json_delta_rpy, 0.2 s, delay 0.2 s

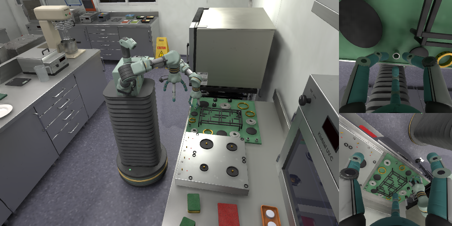R 416 -347 352, 0 0 -100, 0 100 0, 142, tips 0 -82 147, 71 41 147, -71 41 147. L 559 -62 56, -1 0 -100, 47 -88 0, 36, tips 0 26 147, 22 -13 147, -22 -13 147. Base. Camera 520 -1536 1080, -10 80 -60, 100 9 -5

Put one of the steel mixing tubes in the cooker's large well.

{"left": {"position": {"x": 0.6, "y": -0.1, "z": -6.2}}}
